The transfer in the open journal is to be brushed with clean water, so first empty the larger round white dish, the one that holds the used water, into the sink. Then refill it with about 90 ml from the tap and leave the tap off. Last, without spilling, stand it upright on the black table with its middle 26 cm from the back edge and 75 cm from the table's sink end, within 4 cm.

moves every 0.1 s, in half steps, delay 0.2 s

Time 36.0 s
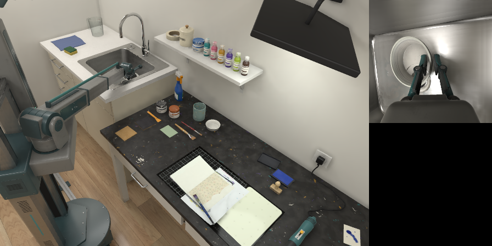C541 R407801730513582557565536433027e393750675

R500500497
R499494494
R497482490
R497468485
R498448480
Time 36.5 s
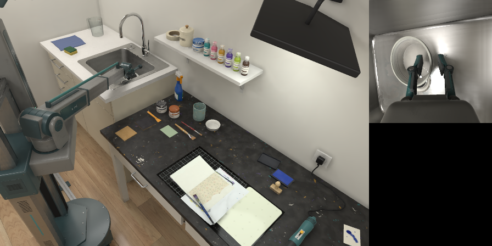C541 R407801730513582556565536433036e393749674

R500430480
R506412482
R511400486
R521390493
R526386500
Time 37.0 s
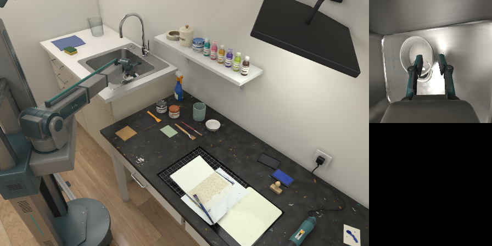C541 R408786726513582556565536433036e393734670

R529384508498500499500
R533380516498500496500
R535382523500498490500
R541386529501496486500
R543392536502494478500
